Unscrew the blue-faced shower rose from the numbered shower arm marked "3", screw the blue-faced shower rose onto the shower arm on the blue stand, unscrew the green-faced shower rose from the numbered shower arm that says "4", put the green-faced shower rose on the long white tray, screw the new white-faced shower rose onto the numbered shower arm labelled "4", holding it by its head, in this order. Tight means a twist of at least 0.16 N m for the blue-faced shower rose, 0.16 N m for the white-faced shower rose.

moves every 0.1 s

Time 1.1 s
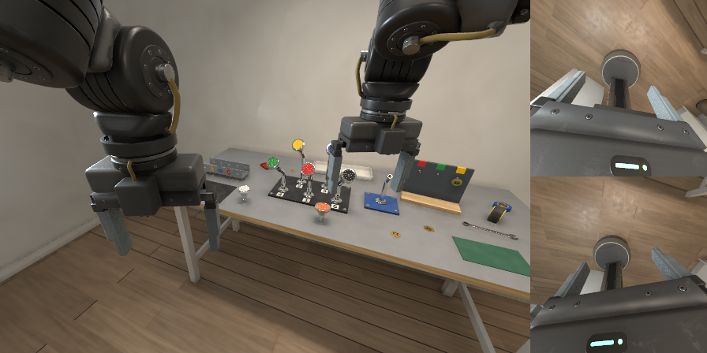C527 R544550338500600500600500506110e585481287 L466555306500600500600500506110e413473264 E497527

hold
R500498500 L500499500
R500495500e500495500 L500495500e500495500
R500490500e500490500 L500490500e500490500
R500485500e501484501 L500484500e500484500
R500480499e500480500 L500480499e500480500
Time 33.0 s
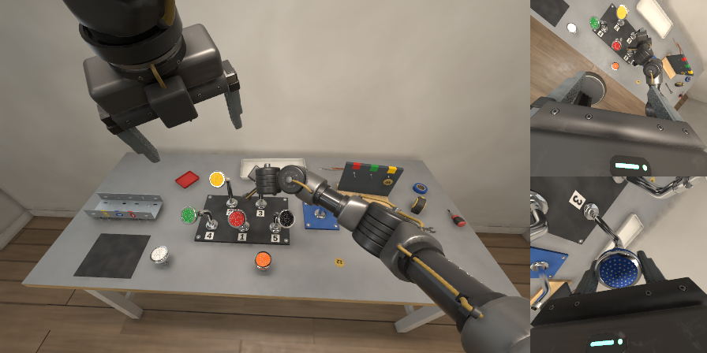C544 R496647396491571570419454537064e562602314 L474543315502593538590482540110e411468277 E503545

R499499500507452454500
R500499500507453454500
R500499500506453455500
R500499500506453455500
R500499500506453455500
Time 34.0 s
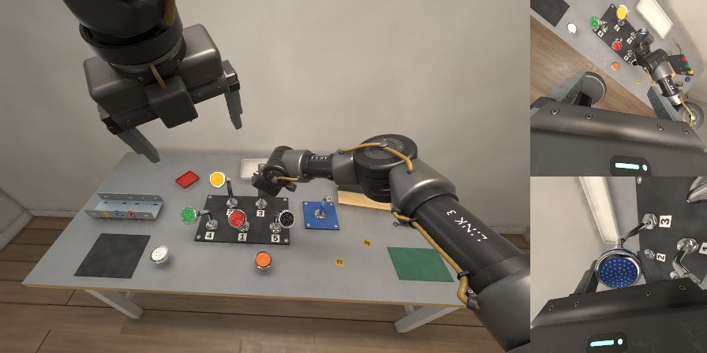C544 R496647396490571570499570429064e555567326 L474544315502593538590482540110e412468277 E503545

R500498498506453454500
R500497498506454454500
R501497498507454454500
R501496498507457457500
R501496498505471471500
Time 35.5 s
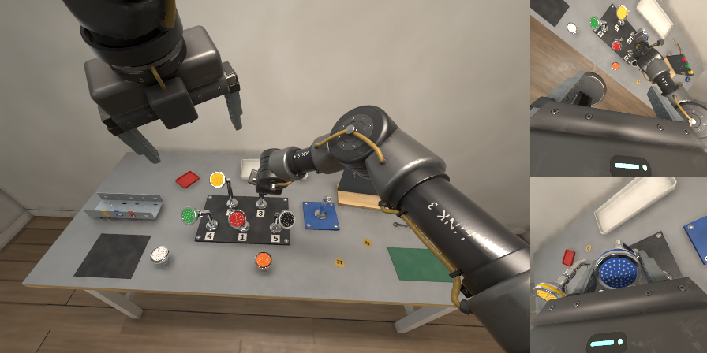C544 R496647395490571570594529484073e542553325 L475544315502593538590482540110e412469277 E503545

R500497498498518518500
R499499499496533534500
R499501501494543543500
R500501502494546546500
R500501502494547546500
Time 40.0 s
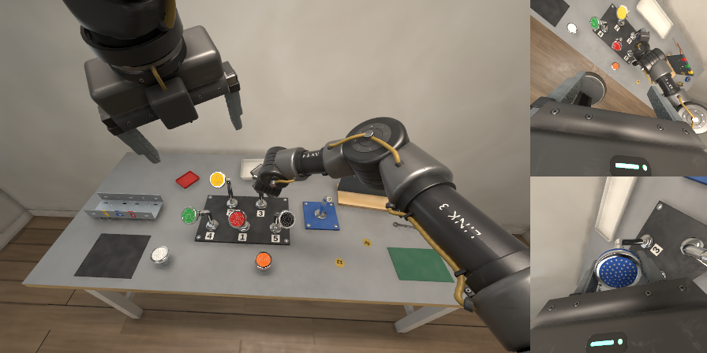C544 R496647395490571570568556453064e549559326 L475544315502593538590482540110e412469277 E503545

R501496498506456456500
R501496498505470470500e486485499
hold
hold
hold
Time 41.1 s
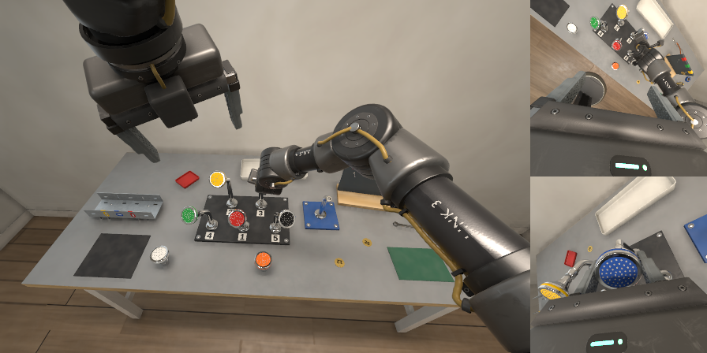C544 R496646395490570570594530483064e543553325 L475543315502593538590482540110e412468277 E503545

hold
R504490489
R511482479499501501500
R530483474499507505500
R550491475499513509500
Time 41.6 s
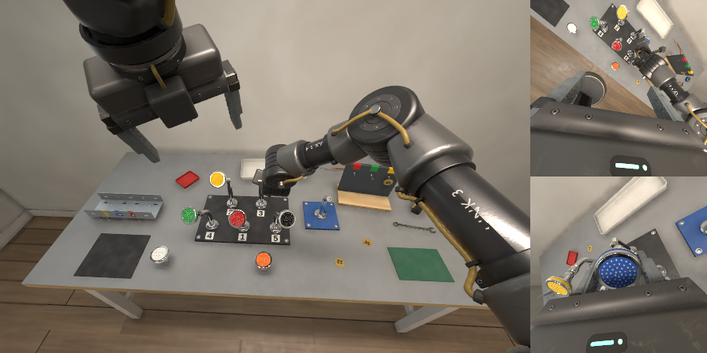C544 R503641388491571570592533478064e548546326 L475544315502593538590482540110e412468277 E503545

R565498476499517512500
R571500477498519514500
R572502477498520515500e577505496
R571501477499520515500e579510492
R569503477499519514500e581518486
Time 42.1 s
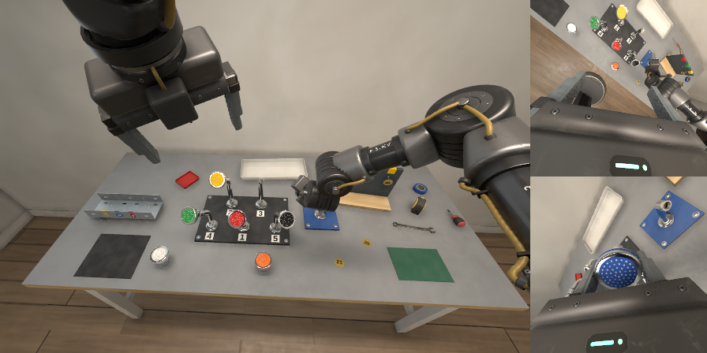C544 R531642378496571570574550454064e579546326 L474544315502593538590482540110e411469277 E503545

R567503479500519513500e574517479
R559505483500517512500
R551506489500514511500
R541511497500511508500
R529514503500509506500
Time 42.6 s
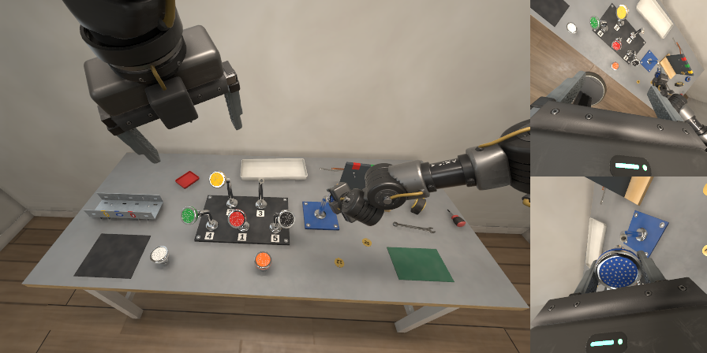C544 R560645372501571571547562437064e608552317 L474544315502593538590482540110e411469277 E503545

R515514508500506504500
R506511510
R501507507501501501500
hold
R500500500
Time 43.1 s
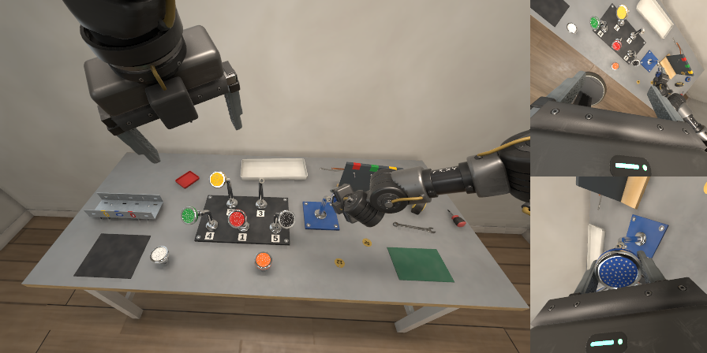C544 R563649374502570571543564436064e610556315 L474544315502593538590482540110e412468277 E503545

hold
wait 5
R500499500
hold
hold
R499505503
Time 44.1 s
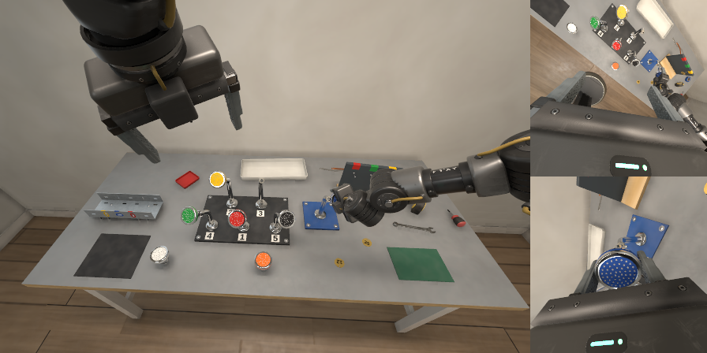C544 R563649375502570571543564436064e610556315 L474544315502593538590482540110e411469277 E503545

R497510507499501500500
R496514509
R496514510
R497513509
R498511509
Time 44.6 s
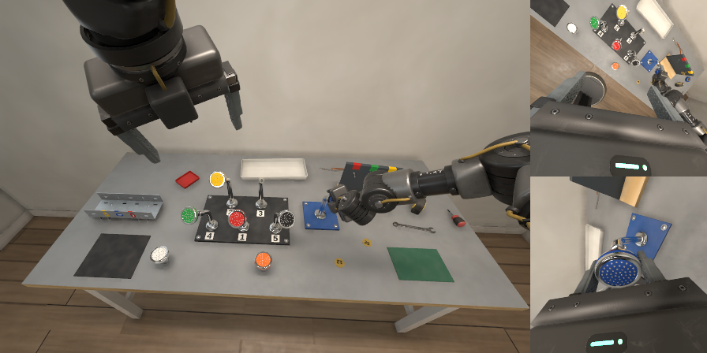C544 R561655379503571570542563435064e606560317 L474544315502593538590482540110e412468277 E503545

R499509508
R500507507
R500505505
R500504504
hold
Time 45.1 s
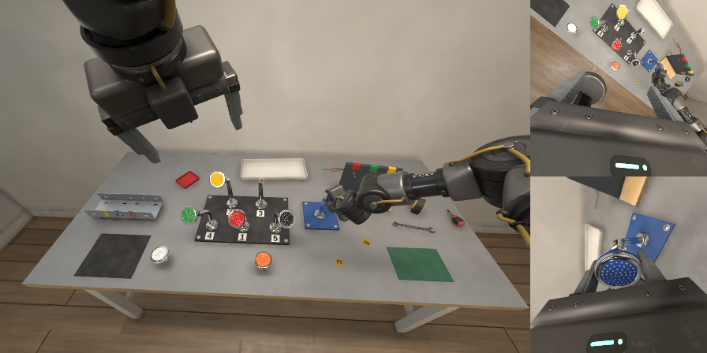C544 R561658382503571571542563435064e605562319 L475544315502593538590482540110e412469278 E503545

hold
hold
hold
hold
R500496496
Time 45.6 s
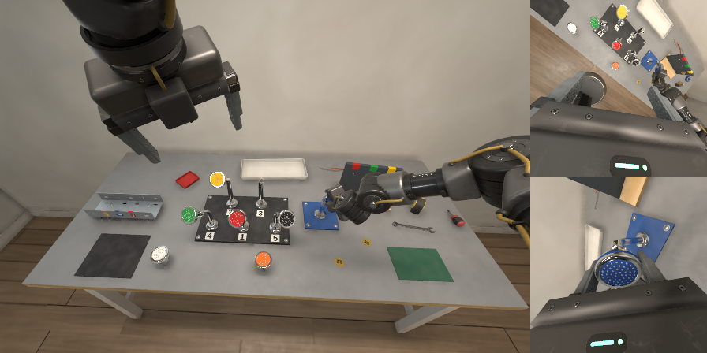C544 R561658382503571571542563435064e604562319 L474544315502593538590482540110e412469278 E503545

R500488488500500500500
R499482482
R499481481
R499484484
R499489489
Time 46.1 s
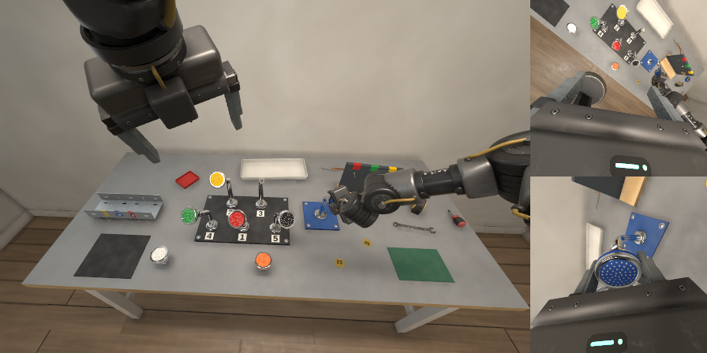C544 R561651375503571571542563435064e608558317 L474544315502593538590482540110e411469277 E503545

R499494495
hold
hold
hold
hold
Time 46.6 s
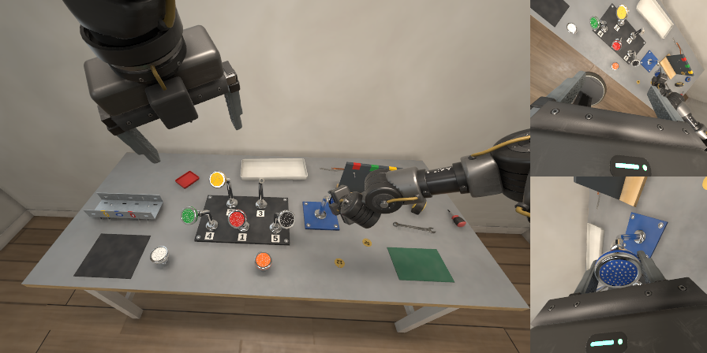C544 R560650373503571571542563435064e609557316 L474544315502593538590482540110e411468277 E503545

hold
hold
R499505504498497503500
R498511508496494506500
R499514511495492508500
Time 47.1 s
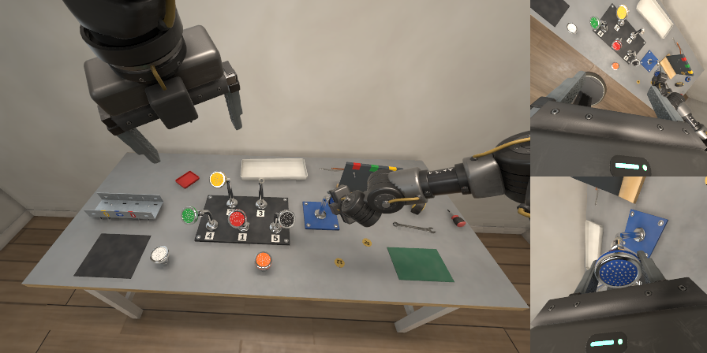C544 R560652375498573569542563435064e610557316 L475544315502593538590482540110e412469277 E503545

R498513511495492508500
R499511511
R500509510499497503500
R500508508500499501500
R500507507
